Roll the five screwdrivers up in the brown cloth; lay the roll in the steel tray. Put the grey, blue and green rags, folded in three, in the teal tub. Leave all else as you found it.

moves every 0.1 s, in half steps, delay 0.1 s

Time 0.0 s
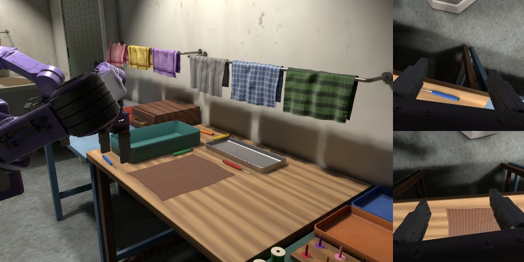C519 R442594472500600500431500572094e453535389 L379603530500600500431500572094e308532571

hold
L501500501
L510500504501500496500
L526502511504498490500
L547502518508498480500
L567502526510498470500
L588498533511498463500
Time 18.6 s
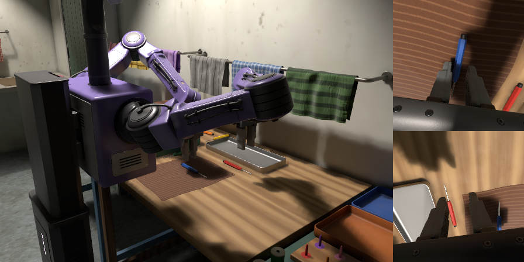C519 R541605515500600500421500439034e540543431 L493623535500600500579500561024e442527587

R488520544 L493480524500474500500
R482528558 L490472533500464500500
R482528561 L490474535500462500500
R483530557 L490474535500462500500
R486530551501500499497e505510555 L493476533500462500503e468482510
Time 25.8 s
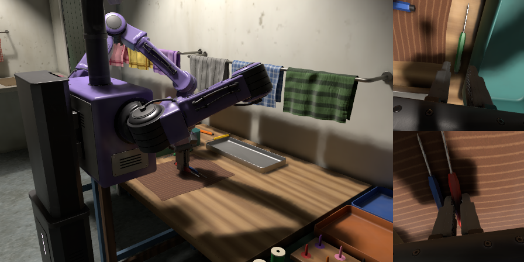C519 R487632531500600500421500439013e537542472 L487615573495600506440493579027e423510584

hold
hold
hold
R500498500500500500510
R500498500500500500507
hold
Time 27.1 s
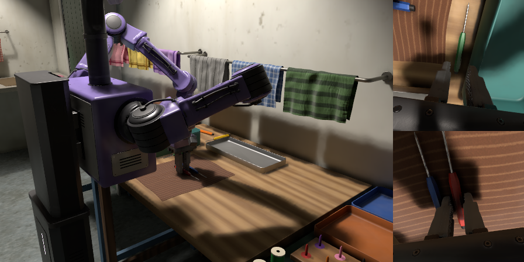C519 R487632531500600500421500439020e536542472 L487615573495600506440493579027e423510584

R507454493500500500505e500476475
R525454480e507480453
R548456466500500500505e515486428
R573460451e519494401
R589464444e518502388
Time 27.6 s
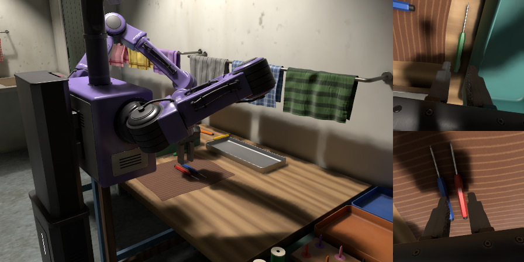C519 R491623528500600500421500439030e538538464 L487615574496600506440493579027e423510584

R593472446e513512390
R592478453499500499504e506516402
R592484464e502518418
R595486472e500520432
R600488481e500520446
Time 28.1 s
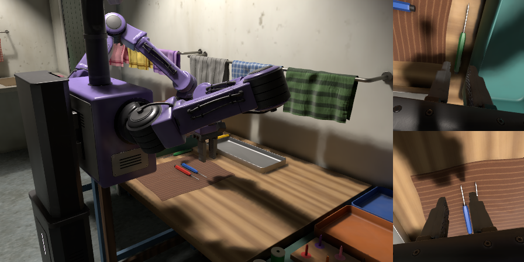C519 R511616516500600501421500439034e540540440 L487615573495600506440493579027e423510584

R597492487e500520460
R569498492
hold
R507500499
hold
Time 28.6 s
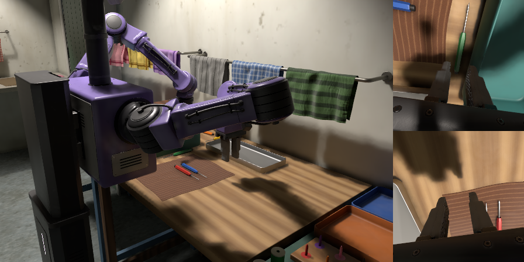C519 R529615513500600500421500439034e540544432 L487615573495600506440493579027e423510584

hold
L499524501
L499546501
L497560503
L497558503
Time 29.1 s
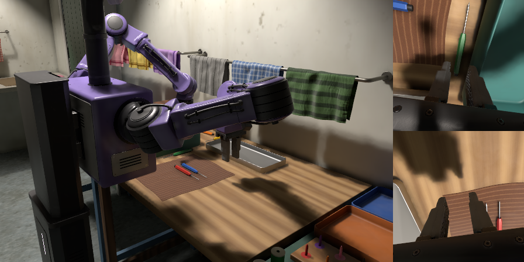C519 R528615513500600500421500439034e540544432 L487618574495600506440493579027e425511584

L497552503e524522510
L497546503
L497540503
L497536503
L499530501
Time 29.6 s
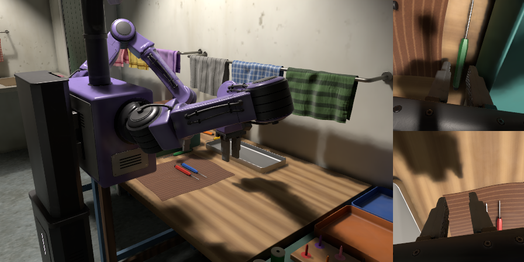C519 R528615513500600500421500439034e540544432 L486630574495600506440493579027e431516585

R500500500 L499524501
L500516500
hold
hold
hold
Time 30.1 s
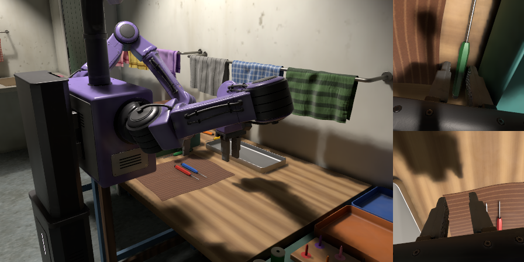C519 R528615513500600500421501439034e540544432 L486634574496600506440493579027e434517585

L500504500500500500497
hold
L499504501500500500497
hold
L499504501501500501497
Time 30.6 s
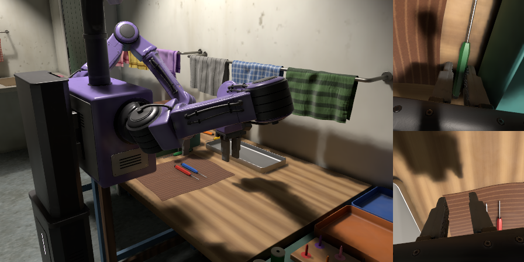C519 R528615513500600500421500439034e540544432 L486634574496600505440493579021e434517585

hold
L499504501501500501497
hold
L500504503500500500497
hold
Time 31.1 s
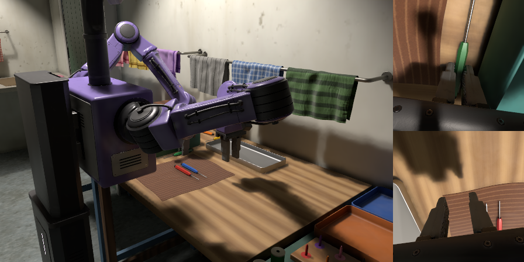C519 R529615513500600500421500439034e540544432 L486634574496600506440493579015e434517585

L499504504500500500497
hold
L499504501500500500497
L499504501500500500497
L499504501500500500497
L499504501500500500497
L499504501500500500497
L499504501500500500497
L499500501500500500497
L500484500500500500497
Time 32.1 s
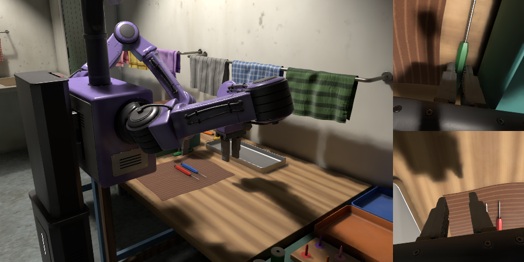C519 R529615513500600500421500439034e540544432 L486634574496600505440493580013e434517585

L501466499500500500497
L504454496500500500497
L504454493500502500497
L508458483500510500497e480490503
L513462473496520499497e484496507
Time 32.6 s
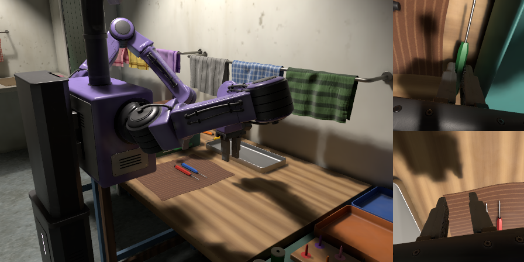C519 R528615513500600500421500439034e540544432 L487627574496600506440493580013e430514584

L517468457496528499497e493498504
L522470443494530497500
L525474432494532497497
L525478429494532497497
L521486436494534497497
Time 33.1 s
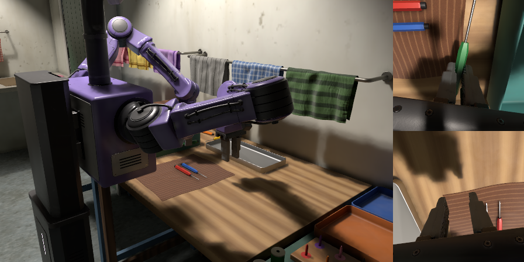C519 R529615513500600500421500439034e540544432 L491620562499600503459497591013e429513584

L517492446496536499497
L512498453496538499497
L508500455497540500497e518514501
L507502456500540500497e518516501
L505502458500540500497
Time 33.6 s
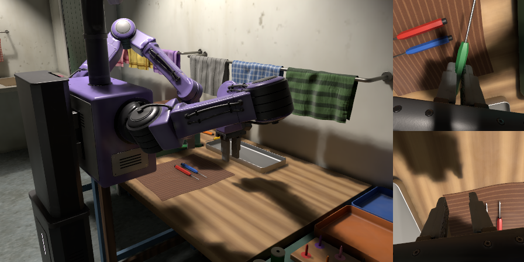C519 R529615513500600500421500439034e540544432 L494618549500600500490500600013e434516583

L504504459500540500497
L504504459499540499497
L503504460499540499497
L501504462500540500497
L500506463500540500497
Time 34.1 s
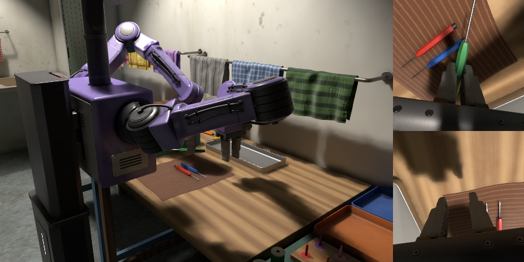C519 R529615513500600500421500439034e540544432 L495619541500600500518500598013e437518582

L501508465500538500497
L501508467500540500497e520518503
L500508469500540500497e518520504
L500508472500540500497
L500508475500540500497
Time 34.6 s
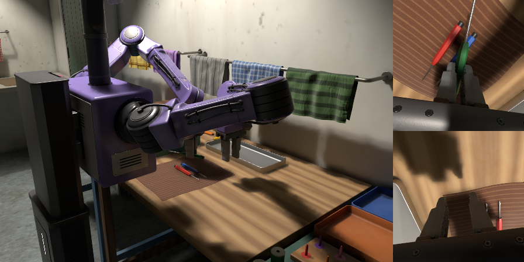C519 R529615513500600500421500439034e540544432 L495621534500600500548500588013e442521581

L500508477500540500497
L500510480500538500497
L498512484499534499497
L498516487499528499497
L497522489500522500497e516522504
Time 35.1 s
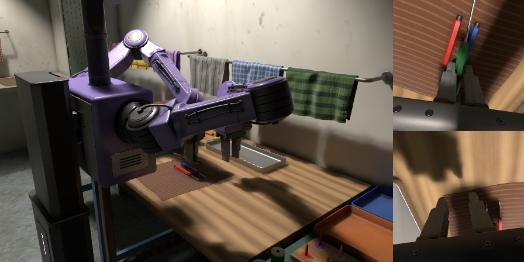C519 R529615513500600500421500439034e540544432 L495623529500600500571500570013e445525581

L499528490500516500497
L500534492500512500497
L500538494500510500497
L497528497500506500497
L499512499500502500497
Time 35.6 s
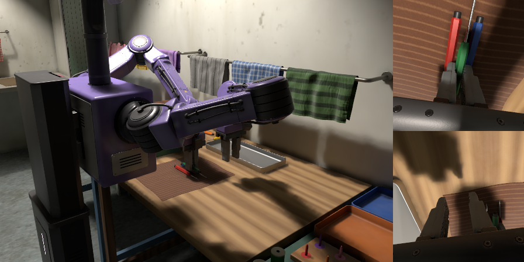C519 R529615513500600500421500439034e540544432 L495630527500600500579500561013e449530581

L500502500500500500497
L500500500500500500497
L500500500500500500497
L500500500500500500507
hold
hold
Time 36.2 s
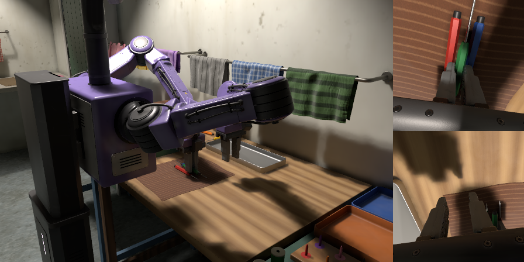C519 R529615513500600500421500439034e540544432 L495631527500600500579500561020e450531581

hold
hold
hold
L500496500
L499484501
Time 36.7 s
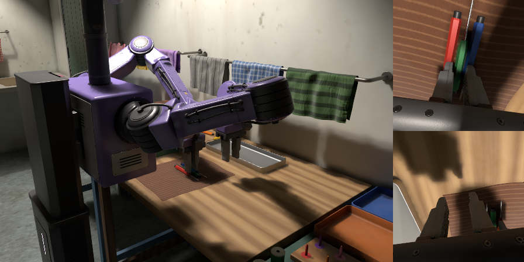C519 R529615513500600500421500439034e540544432 L495631527500600500579500561020e450531581

L500470503500500500504
L500460503
L500460503
L499472501
hold
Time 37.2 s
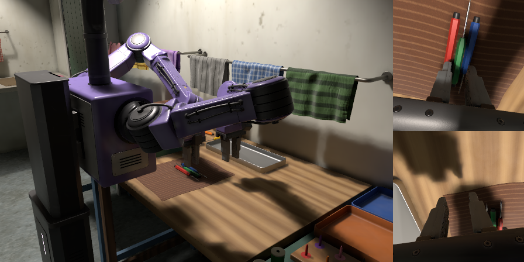C519 R529615513500600500421500439034e540544432 L495625527500600500579500561024e447527582

hold
hold
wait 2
L507492516499488496500e489500511
L514484528497474494500e479494519
L519480541496464490500
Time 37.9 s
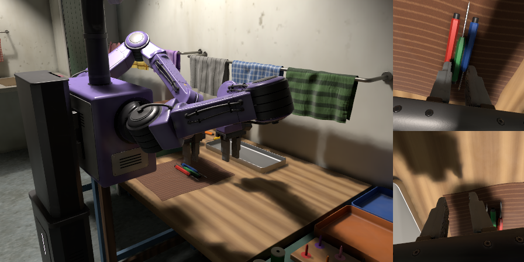C519 R529615513500600500421500439034e540544432 L495623528501600500578500562024e446526582

L520480542496462490503
L520480545496462490500
L522480547497462492500
L523482548497462492500
L522484549497462492500e475490514
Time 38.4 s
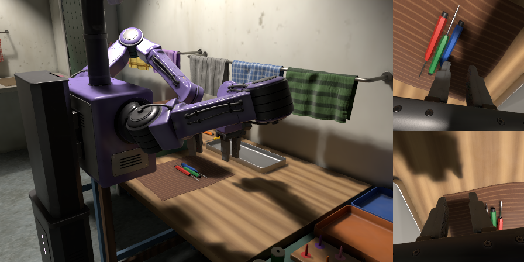C519 R529615513500600500421500439034e540544432 L500619537508600498557497582027e439523586

L522484549496462490500
L522486552496462490500
L523488554496462490503
L523490554497462492500
L523490554497462492500
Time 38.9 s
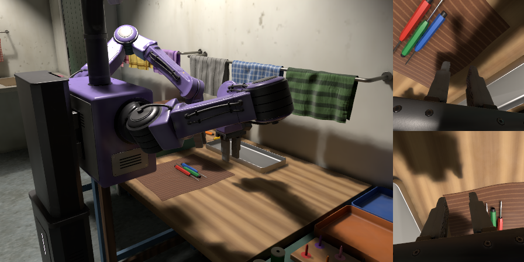C519 R529615513500600500421500439034e540544432 L505615549516599498530497595030e434521589

L524492555499462490500e486494506
L524492558497462489500
L523496559496462490500
L523498559499462490503
L523498559499462490500
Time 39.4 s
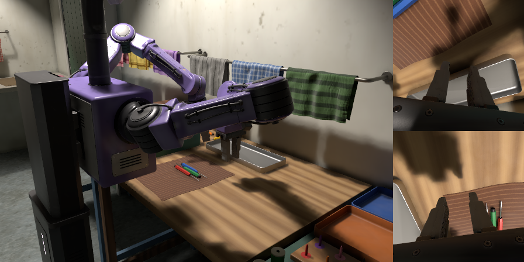C519 R529615513500600500421500439034e540544432 L511614563524597502497499600031e430519590

L526498562503462489500
L526500565504462487500e504494490
L529502571507464487500e507494487
L529502573507464487500e510496487
L529502576507464487500e515496484
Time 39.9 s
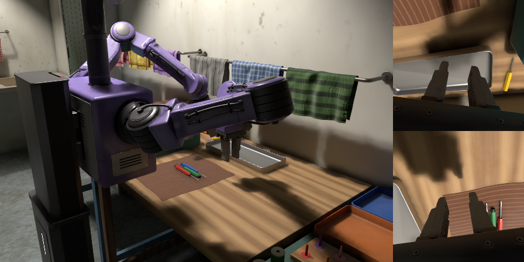C519 R529615513500600500421500439034e540544432 L516614576530595510471499596033e431518588

L529502576507464487500e518498484
L527504578507462487500e523500483
L527506578507462487500e524504481
L525506575507462487500e525506480
L522506572508464489500e528508480
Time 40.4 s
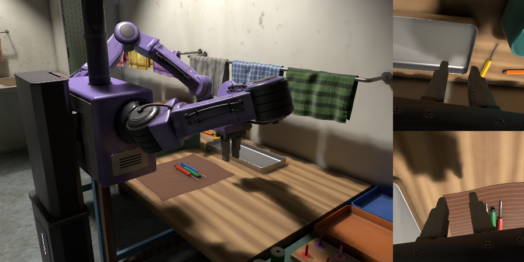C519 R529615513500600500421500439034e540544432 L524615595534591526442498582033e436518584

L519506569508468489500
L515510565508474489500
L512518559506484491500
L509528557506492494500
L507536555504498496500
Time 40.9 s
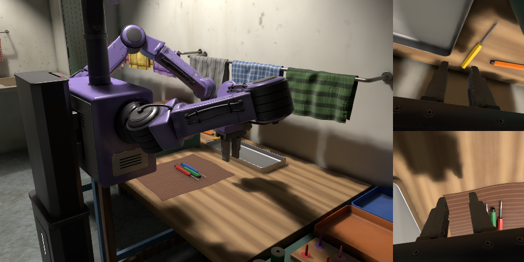C519 R529615513500600500421500439034e540544432 L527617608534587537427500568033e440521582

L505538549
L503526534
L500512517501500499500
hold
hold
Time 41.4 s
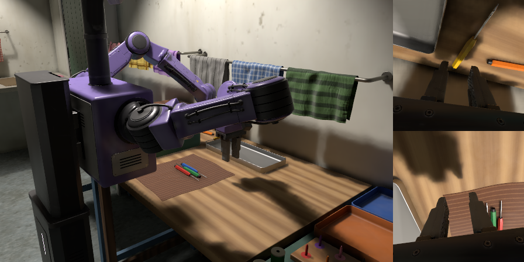C519 R529615514500600500421500439034e540544432 L528623618535585539426500568033e443526585

hold
L503510503
L504520507
L504528510e509522508
L504528510e509522508
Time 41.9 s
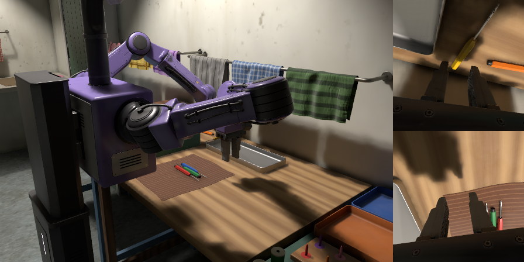C519 R528615513500600500421500439034e540544432 L529625618535585539426500568033e444527585

L504528510e509522508
L506526511
L506528508
L506526508
L503518506
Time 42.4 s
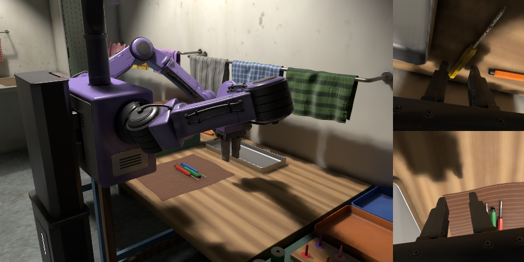C519 R529615513500600500421500439034e540544432 L530631621535585539426500568033e446532586

hold
hold
hold
L500506503500500500497
L500506503500500500497
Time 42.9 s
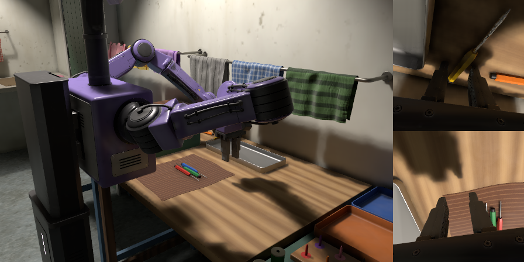C519 R528615513500600500421501439034e540544432 L530633621536585539426500568033e447533586

L500506503500500500497
hold
L501506501500500500497
hold
L501506501500500500497
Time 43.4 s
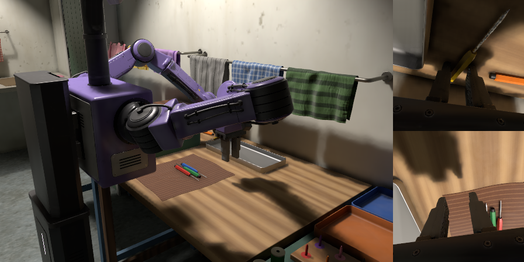C519 R528615513500600500421501439034e540544432 L530633621536585539426500568026e447533586

hold
L501506501500500500497
hold
L501506501500500500497
hold
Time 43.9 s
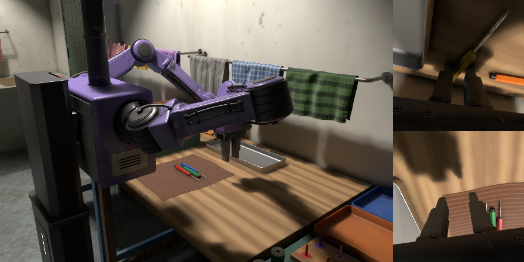C519 R528615513500600500421501439034e540544432 L530633621536585539426500568019e447533586

L500506503499500501497
hold
L500506503500500500497
hold
L501506501500500500497
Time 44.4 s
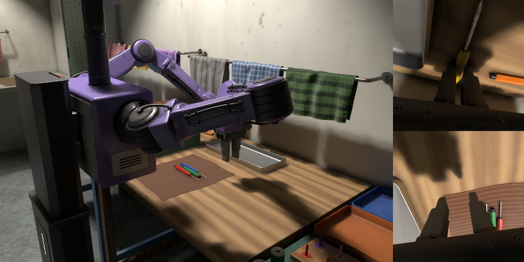C519 R528615513500600500421501439034e540544432 L530633621536585539426500568014e447533586

hold
L501506501500500500497
L501506501500500500497
L501506501500500500497
L501506501500500500497
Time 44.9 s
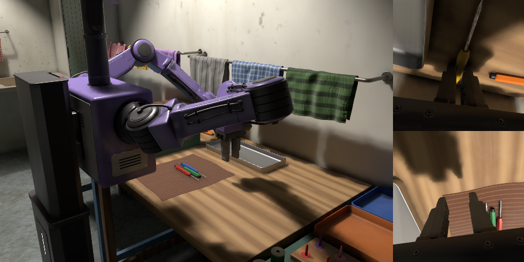C519 R528615513500600500421501439034e540544432 L530633621536585539426500568013e447533586

L501506501500500500497
L501506501500500500497
L501502501500500500497
L500486500500500500497
L500468497500500500497
L499454493500500500497
L494452486500500500497
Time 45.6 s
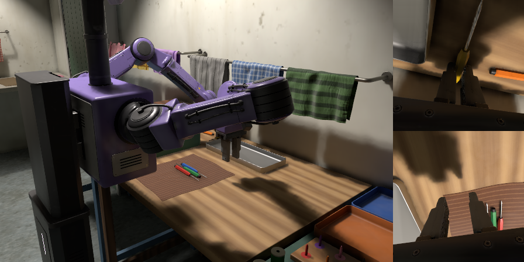C519 R529615514500600500421500439034e540544432 L530630621536585539426500568013e446532586

L494458475500502500497e482470496
L495464459500504500497
L497470438500506500497
L494472421500506500497
L491476412499510501497
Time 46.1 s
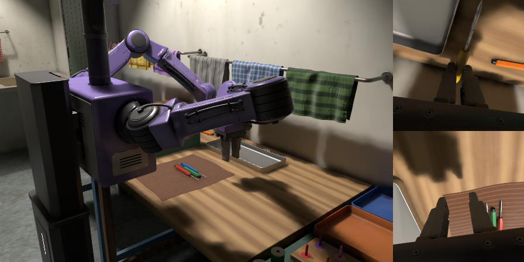C519 R529615514500600500421500439034e540544432 L529621613537585538428500569013e443524583

L489480411499514501497
L485486415500524500497e484468476
L482490421500532500497
L478490422500538500497
L478492422500540500497
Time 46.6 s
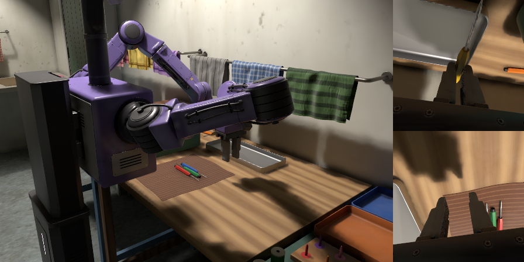C519 R529615513500600500421500439034e540544432 L526617593543585532440500580013e440516576

L475492420500542500497
L475492420499542501497e470484507
L473492422499542501497e469488514
L473494425499542501497e472490517
L471496427500542500497e475492514
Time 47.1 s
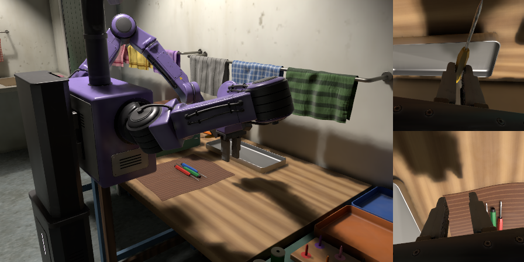C519 R529615513500600500421500439034e540544432 L520615576550585516469500595013e434511575

L471496427500540500497e476494516
L471498429500540500497
L471498432500540500497
L471500435500542500497
L470502437499542501497
